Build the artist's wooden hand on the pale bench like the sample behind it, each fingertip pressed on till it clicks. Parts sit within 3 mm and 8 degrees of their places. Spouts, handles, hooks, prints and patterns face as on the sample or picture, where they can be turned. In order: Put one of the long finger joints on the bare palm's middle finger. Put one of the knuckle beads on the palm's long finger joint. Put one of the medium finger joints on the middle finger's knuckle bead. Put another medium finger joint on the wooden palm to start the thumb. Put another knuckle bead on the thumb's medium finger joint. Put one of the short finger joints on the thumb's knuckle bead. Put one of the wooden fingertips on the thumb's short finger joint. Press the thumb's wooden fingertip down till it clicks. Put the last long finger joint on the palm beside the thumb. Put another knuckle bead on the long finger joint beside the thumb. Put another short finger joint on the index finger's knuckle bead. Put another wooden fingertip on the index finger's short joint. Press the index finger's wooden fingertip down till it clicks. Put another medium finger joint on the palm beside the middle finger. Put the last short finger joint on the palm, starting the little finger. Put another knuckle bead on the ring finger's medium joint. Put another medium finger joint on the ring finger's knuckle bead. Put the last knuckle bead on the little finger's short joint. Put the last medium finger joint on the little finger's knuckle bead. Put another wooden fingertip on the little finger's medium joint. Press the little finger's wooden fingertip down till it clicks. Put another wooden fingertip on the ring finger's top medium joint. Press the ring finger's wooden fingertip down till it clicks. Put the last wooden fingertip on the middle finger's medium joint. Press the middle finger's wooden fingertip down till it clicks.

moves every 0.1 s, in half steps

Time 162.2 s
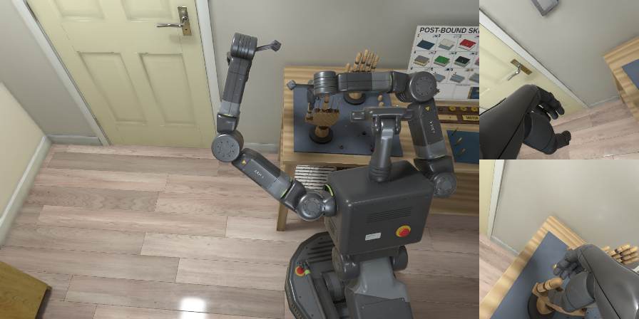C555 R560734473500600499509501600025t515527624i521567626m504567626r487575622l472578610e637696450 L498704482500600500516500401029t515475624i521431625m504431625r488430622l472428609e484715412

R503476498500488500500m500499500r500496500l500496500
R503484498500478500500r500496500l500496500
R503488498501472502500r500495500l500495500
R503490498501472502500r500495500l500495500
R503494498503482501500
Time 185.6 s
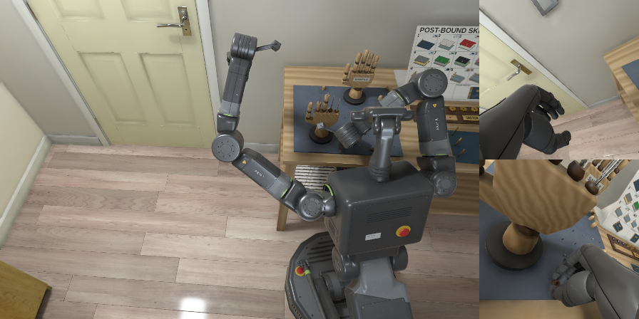C555 R595778454500600500549500587008t515534625i521557626m504557627r487569622l472571609e651702458 L498704482500600500516500401029t515475624i521431625m504431625r488430622l472428609e484715412

Rt499508498
Rt498509497i500495498
hold
hold
hold
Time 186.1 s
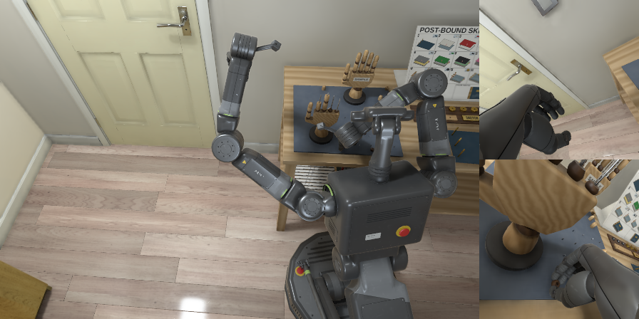C555 R595778454500600500549500587008t514533625i521556626m505557626r487569622l472571609e651702458 L498704482500600500516500401029t515475624i521431625m504431625r488430622l472428609e484715412

hold
hold
R502490499
R503478501
R504462507500498500500
R506448517500496500500
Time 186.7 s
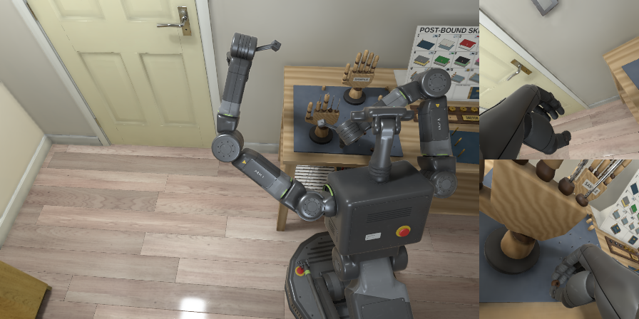C555 R595773455500600500548500588008t514533625i521556626m505557626r487569622l472571609e652701457 L498704482500600500516500401029t515475624i521431625m504431625r488430622l472428609e484715412

R511432536500490500500e548484490
R515420552500484500500
R515412560500480500500
R513412558500480500500
R508406550502480499500
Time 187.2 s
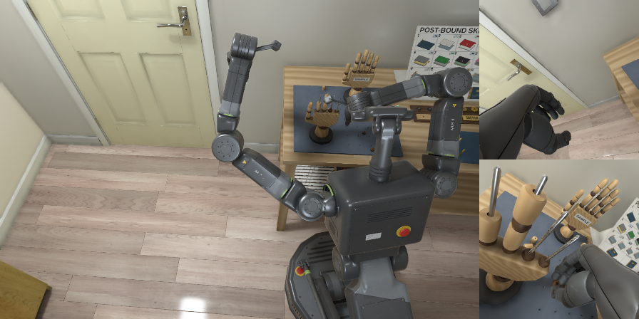C555 R598752469500600499534501594008t514533625i521556626m505557626r487569622l472571609e666698455 L499704482500600500516500401029t515475624i521431625m504431625r488430622l472428609e484715412

R502400539503480501500e527486483
R494396528501480502500e513480480
R487392518500478500500
R475396509500478500500
R463402505502480499500
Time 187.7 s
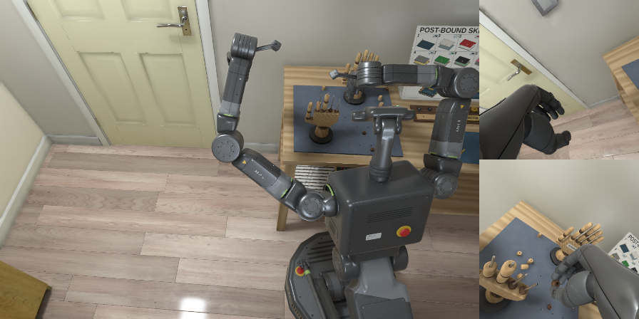C555 R594725474500600499516501599008t514533625i521556626m505557626r487569622l472571609e669693450 L499704482500600500516500401029t515475624i521431625m504431625r488430622l472428609e484715412

R448414500503480501500
R435430494501478502500
R421454491501478502500
R415478490500478500500
R422500490500482500500
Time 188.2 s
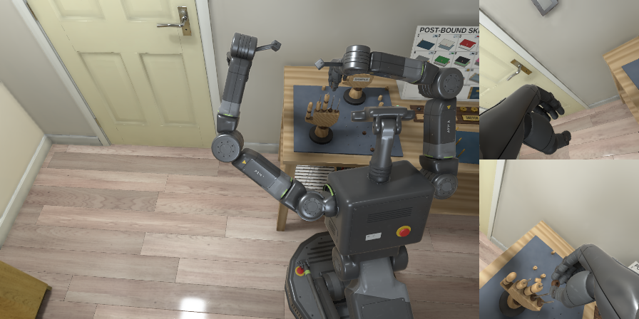C555 R575713473501600499497501600008t514533625i521556626m505557626r487569622l472571609e652690447 L498704482500600500516500401029t515475624i521431625m504431625r488430622l472428609e484715412

R440514491501486502500
R461520494501490502500
R481518496
R493510497
R501504497
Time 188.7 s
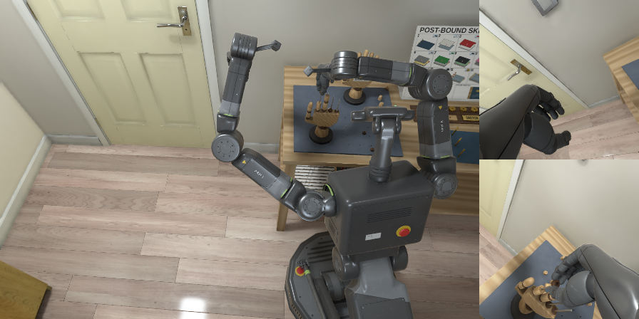C555 R567717473501600500492500600008t514533625i521556626m505557626r487569622l472571609e645692448 L499704482500600500516500401029t515475624i521431625m504431625r488430622l472428609e484715412

hold
hold
R503502498503500501500e502498496
R503506498
R503508498503500501500
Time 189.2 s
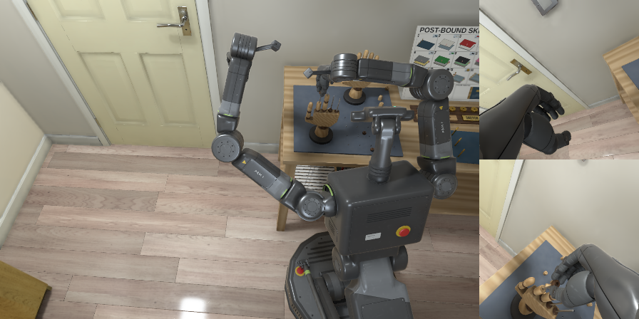C555 R567718473500600501492499600008t514533625i521556626m505557626r487569622l472571609e646691447 L498704482500600500516500401029t515475624i521431625m504431625r488430622l472428609e484715412

R503506498
R503508498
R503508498
R503506498
hold
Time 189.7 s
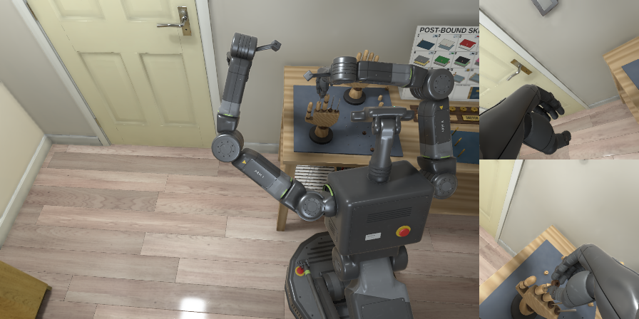C555 R567720473500600502492498600008t514533625i521556626m505557626r487569622l472571609e647692448 L498704482500600500516500401029t515475624i521431625m504431625r488430622l472428609e484715412

hold
hold
R502514499
R502532499
R502542499
R503540498
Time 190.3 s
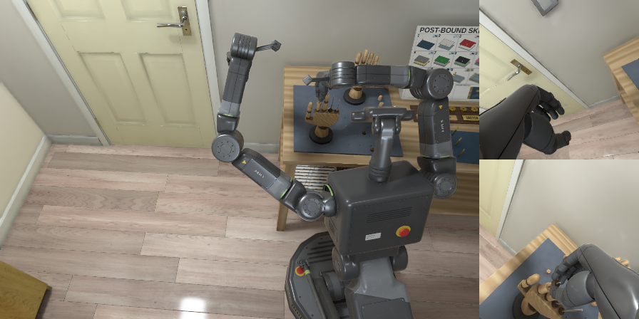C555 R567726473500600501492499600008t514533625i521556626m505557626r487569622l472571609e648693450 L498704482500600500516500401029t515475624i521431625m504431625r488430622l472428609e484715412

R503524498
hold
hold
hold
Rt499503499i500497499m500496498
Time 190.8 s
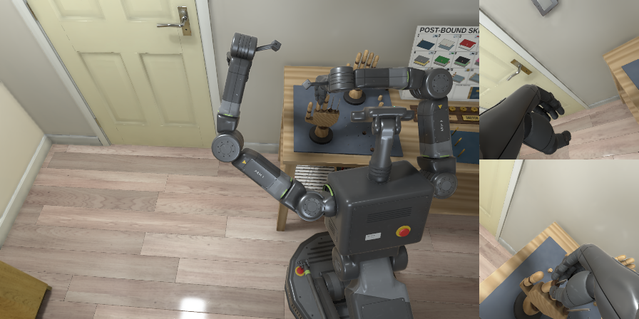C555 R567729473500600502492498600008t514533625i521556626m505557626r487569622l472571609e648694451 L498704482500600500516500401029t515475624i521431625m504431625r488430622l472428609e484715412

R502496499t500501500i500499500m500499500
R502486499t500499500i500501500m500501500r500501500l500501500
R503470498i500502500m500502500r500502500l500502500
R503452498t500499500i500502500m500502500r500503500l500503500
R503440498t500498500i500503500m500503500r500503500l500503500
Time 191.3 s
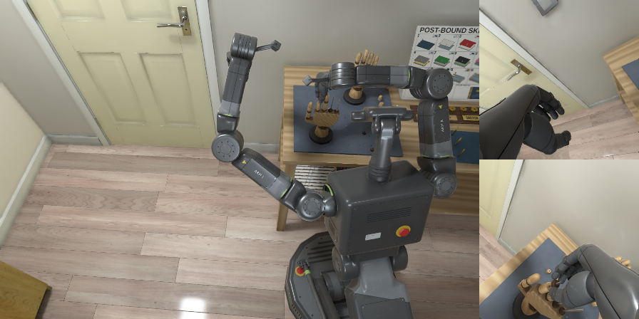C555 R567724473500600501492499600012t514531625i521558626m505559626r487571622l472573609e647693450 L498704482500600500516500401029t515475624i521431625m504431625r488430622l472428609e484715412

R513442501t500495500i500506500m500507500r500505500l500505500
R528452506t501492499i500510500m500510499r500509500l500508500
R555472515500498500500t501495499r500506500
R581490522501496497500r500501500l500502500
R599510529r500497500l500498500
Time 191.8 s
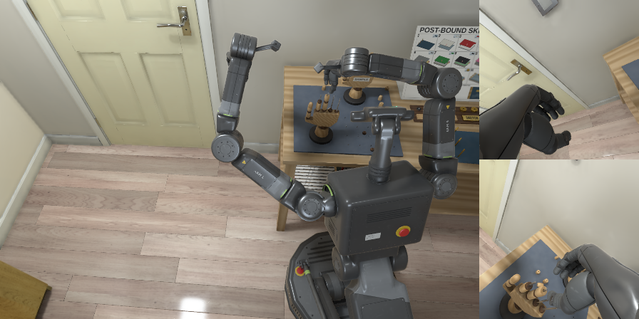C555 R577715476501600502490498600030t514524624i521568626m505569626r487579622l472581609e655691449 L498704482500600500516500401029t515475624i521431625m504431625r488430622l472428609e484715412

R604522533501498497500r500496500l500496500e597520518
R605532535500498496500r500496500l501496500e600528514
R603534534500496496500t500501500r500496500l501496500e594534513
R602540537r500495500l500496500e593544512
R603540538501498497500r500495500l500495500
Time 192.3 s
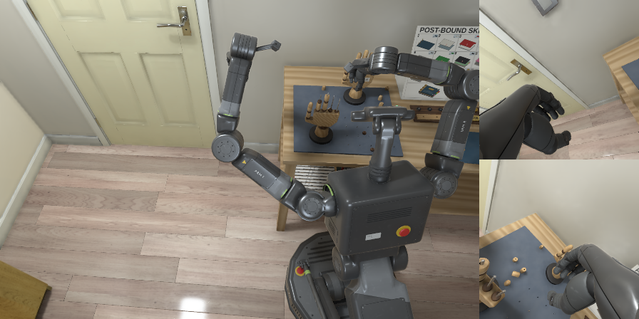C555 R603723485503600502488498599029t515525624i521569626m505569626r487572622l473575609e681699452 L498704482500600500516500401029t515475624i521431625m504431625r488430622l472428609e484715412

R599544539500498496500
R598542542
R596546545500500496500
R591548549
R588554553500500496500e562550489
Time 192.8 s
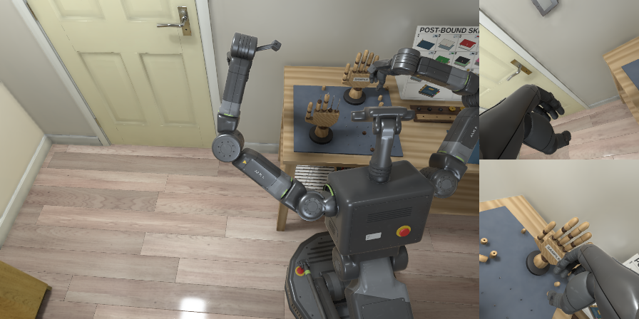C555 R628735496506600502487499599029t515525624i521569626m505569626r487569622l473572609e701713452 L499704482500600500516500401029t515475624i521431625m504431625r488430622l472428609e484715412

R583556556e555546486
R577554560501500497500
R573558565501502497500
R564560570501502497500
R559562574501502497500
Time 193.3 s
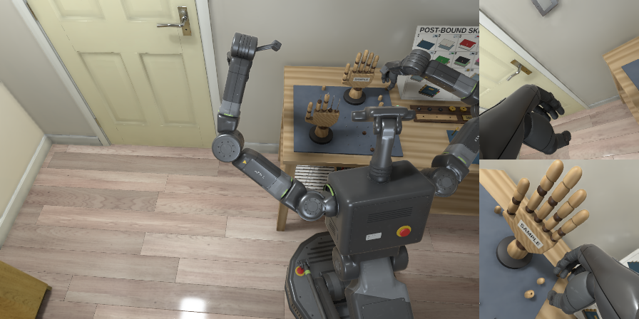C555 R647751513509600501488500599029t515525624i521569626m505569626r487569622l473572609e712724449 L499704482500600500516500401029t515475624i521431625m504431625r488430622l472428609e484715412

R554562577502502496500
R550564577502502496500
R544564572501502497500
R534558561501502497500
R521548541
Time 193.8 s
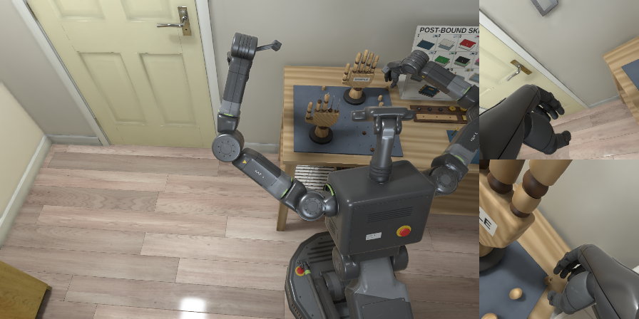C555 R660767531512599500489501599029t515525624i521569626m505569626r487569622l473572609e713733452 L499704482500600500516500401029t515475624i521431625m504431625r488430622l472428609e484715412

R511532521
R504514507
hold
hold
hold
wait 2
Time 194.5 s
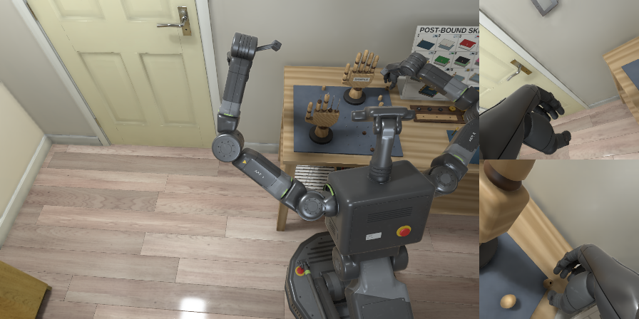C555 R661772535512599501489500599029t515525624i521569626m505569626r487569622l473572609e713735453 L499704482500600500516500401029t515475624i521431625m504431625r488430622l472428609e484715412

R499498498
R499496498
hold
R499496498
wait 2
R500510500
R501520502
R503528501
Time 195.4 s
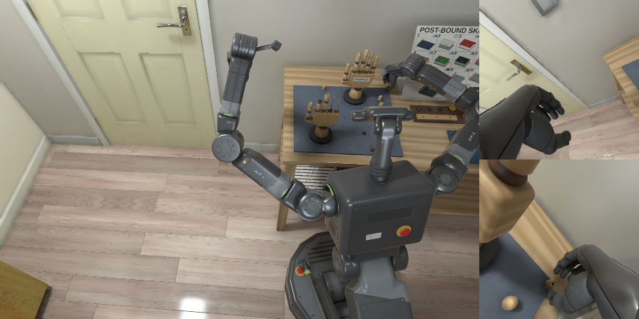C555 R661774535512599501489500599029t515525624i521569626m505569626r487569622l473572609e712736453 L499704482500600500516500401029t515475624i521431625m504431625r488430622l472428609e484715412

R502524499e502502499
R501514497e498498501
hold
hold
hold
